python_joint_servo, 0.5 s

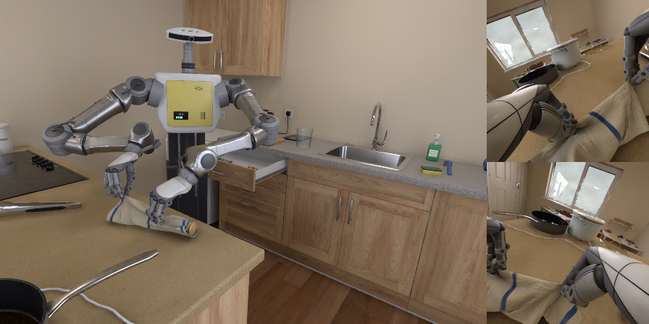R joints 34 55 -62 134 10 -109 126, 546 -272 1002, 28 6 -96, 61 -78 13, 0, tips 18 46 133, 18 59 136, 6 52 136, -11 66 130. L joints 69 20 -77 79 68 -33 26, 674 -166 968, -12 -27 -96, -60 79 -14, 0, tips 17 -44 135, 27 -53 136, 9 -55 136, -11 -51 131. Torso joints 830. Base. Camera 1533 -148 1400, -92 28 -28, 28 96 4
right.servo_j([0.598, 0.963, -1.077, 2.347, 0.176, -1.909, 2.207])
right.gripper.move(0.000)
right.move_thumb(0.018, 0.046, 0.133)
right.move_index(0.018, 0.059, 0.136)
right.move_middle(0.006, 0.052, 0.136)
right.move_ring(-0.011, 0.066, 0.130)
left.servo_j([1.206, 0.355, -1.346, 1.383, 1.182, -0.577, 0.462])
left.gripper.move(0.000)
left.move_thumb(0.017, -0.044, 0.135)
left.move_index(0.027, -0.053, 0.136)
left.move_middle(0.009, -0.055, 0.136)
left.move_ring(-0.011, -0.051, 0.131)
torso.move(0.830)
base.move(0.000, 0.000, 0.000)

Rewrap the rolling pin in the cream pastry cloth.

right.servo_j([0.581, 1.045, -1.033, 2.283, 0.218, -1.727, 2.141])
right.move_thumb(0.020, 0.069, 0.122)
right.move_index(0.021, 0.039, 0.128)
right.move_middle(0.005, 0.043, 0.131)
right.move_ring(-0.011, 0.067, 0.130)
left.servo_j([1.202, 0.317, -1.335, 1.330, 1.126, -0.562, 0.504])
left.move_thumb(0.021, -0.075, 0.120)
left.move_index(0.020, -0.037, 0.128)
left.move_middle(0.006, -0.044, 0.131)
